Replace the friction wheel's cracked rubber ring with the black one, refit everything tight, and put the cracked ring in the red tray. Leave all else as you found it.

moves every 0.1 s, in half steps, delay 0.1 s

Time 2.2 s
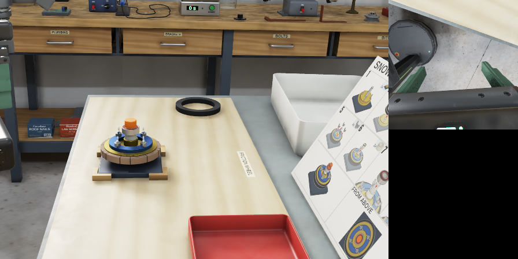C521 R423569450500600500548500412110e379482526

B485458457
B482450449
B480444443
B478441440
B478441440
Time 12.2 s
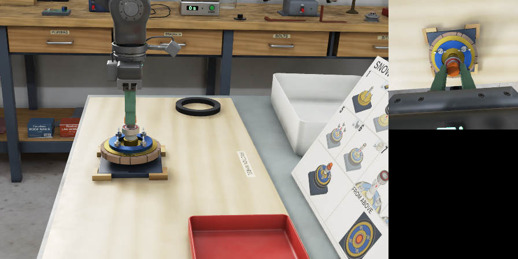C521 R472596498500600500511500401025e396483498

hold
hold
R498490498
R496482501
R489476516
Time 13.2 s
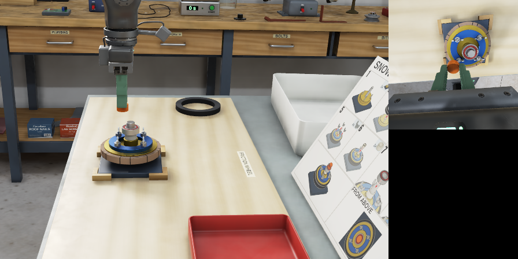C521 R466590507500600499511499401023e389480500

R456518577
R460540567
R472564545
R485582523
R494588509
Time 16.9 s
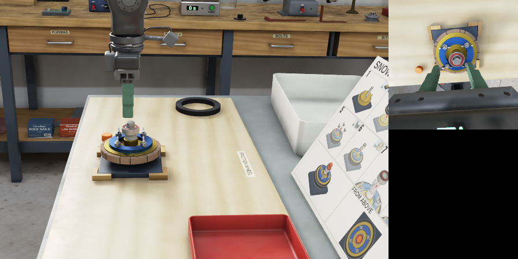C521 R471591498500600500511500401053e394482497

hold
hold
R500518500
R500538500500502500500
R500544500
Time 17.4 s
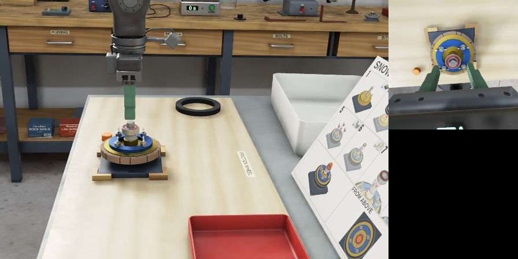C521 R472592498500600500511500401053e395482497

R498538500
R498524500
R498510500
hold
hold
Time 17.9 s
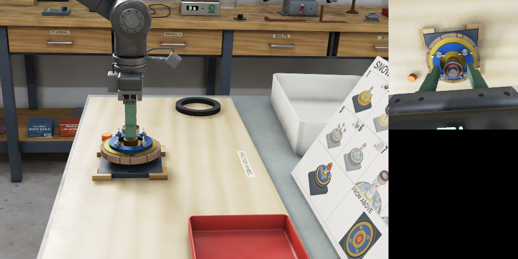C521 R472601498500600500510500401053e400484498

R498500500500500500460
R498500500500500500460
R498498500500500500460
hold
hold
R498498500500500498464
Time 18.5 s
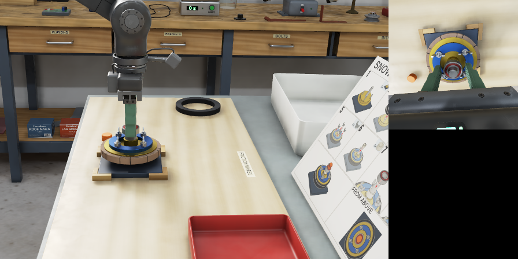C521 R472602498500600500510500401036e400484498

hold
R498500500500500500500
hold
hold
R498498500
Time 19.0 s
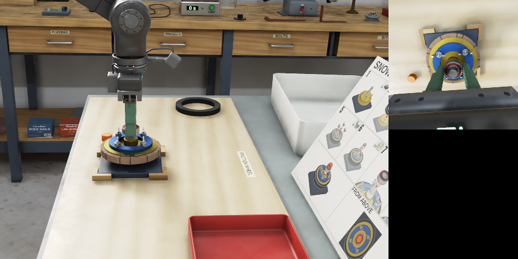C521 R472602498500600500510500401036e400484498

hold
hold
R498484500
R498468500
R498462500
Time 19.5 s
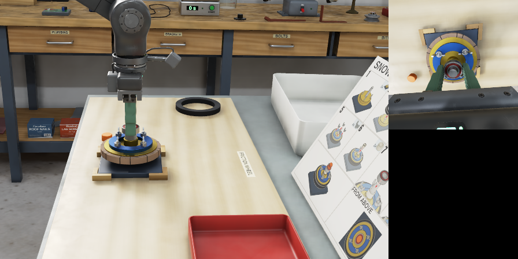C521 R472601498500600500510500401036e399484498

R497464504
R497468526
R493474552
R492484578
R492494596
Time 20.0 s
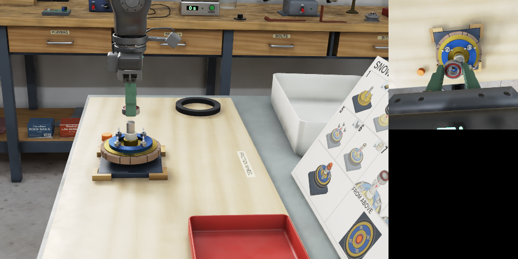C521 R471592503500600500510500401036e394482499

R493506605
R492522598
R493552574
R496580548
R497596522
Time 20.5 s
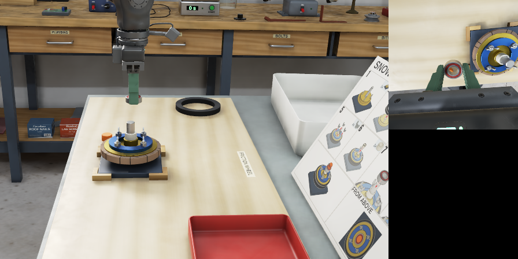C521 R470595527500600499510499401036e397485510

R497594505
R496574497
R498552498
R498528498
R498510498
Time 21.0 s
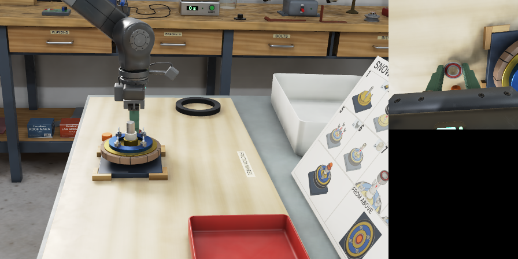C521 R470618531500600500510500401036e408492517

hold
hold
R498500500500500500517
hold
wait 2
R498498498
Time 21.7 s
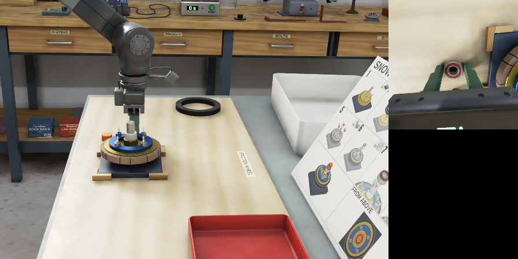C521 R470620531500600500510500401052e409493517

hold
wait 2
R498488500
R498478500
R498474500
R498472498
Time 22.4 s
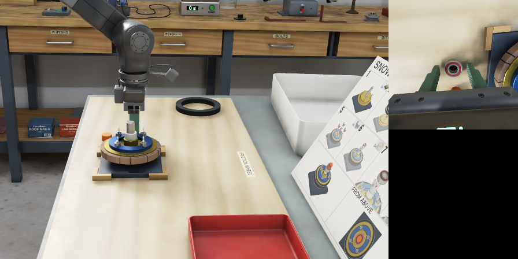C521 R470618531500600500510500401053e408492517

R498454498
R498432498
R499412485
R501406467500500500488
R503426437
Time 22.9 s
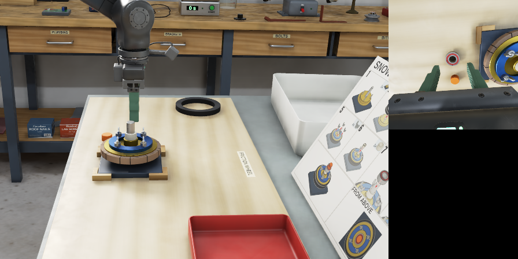C521 R470603530500600500510500401053e400486512

R504454411
R505478397
R505492395
R505500409
R502500429
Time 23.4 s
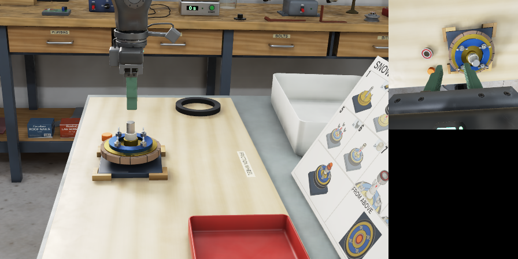C521 R471592510500600501510501401041e394482500

R500498461
R499498487
hold
hold
hold
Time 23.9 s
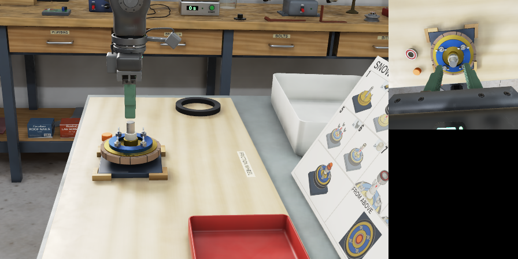C521 R472592498500600500510500401041e394482497

R498516500
R498532500
R500540500
R498540500
R498538500
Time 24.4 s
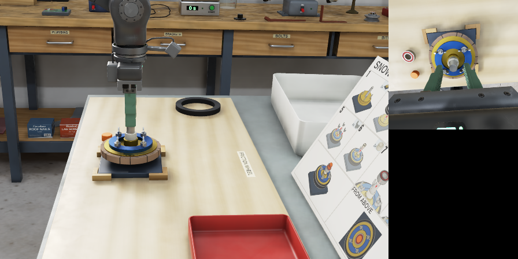C521 R472597498500600500510500401041e398483498

R498532500
R498520500
R496508499
R498502500
hold
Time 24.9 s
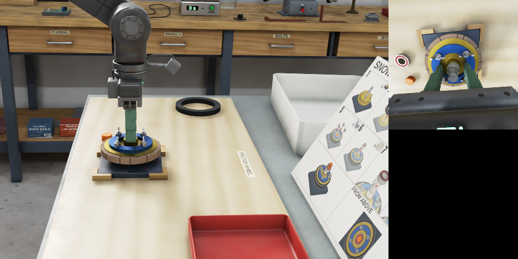C521 R472605498500600500510500401041e402485499

R498498500500500500460
hold
hold
hold
hold
hold
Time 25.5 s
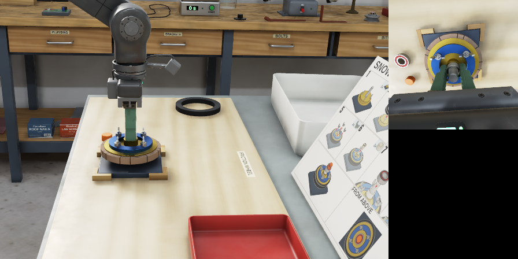C521 R472605498500600500510500401024e402485499

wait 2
R498486500
R498470500
R498462500
R498462500
R498466500
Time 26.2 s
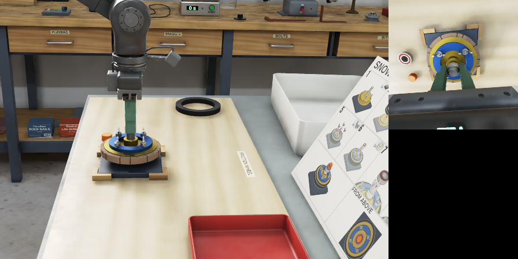C521 R472600498500600500510500401024e399484498

R500468502
R506468520
R514472540
R523484564
R530496582
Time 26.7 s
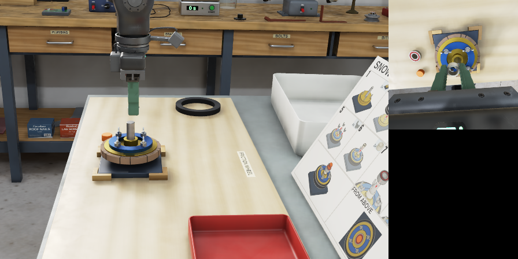C521 R474591502500600500510500401024e396483499

R534500591
R534502591
R532516584
R527536575
R520562551
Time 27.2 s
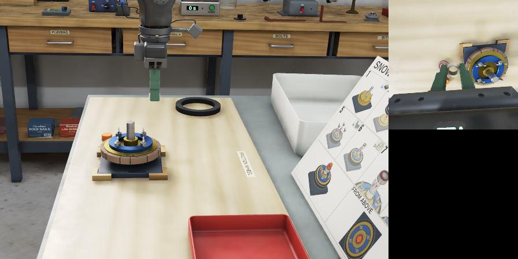C521 R483592525500600499510499401024e404488509

R511582527
R500588508
R498582502
R498564498
R498544498
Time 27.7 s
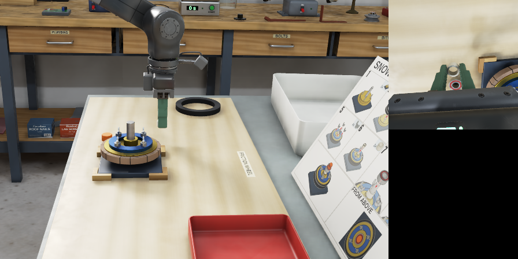C521 R486613533500600500510500401024e415497517

R498522498
R498510498
hold
hold
R498498500500500500517
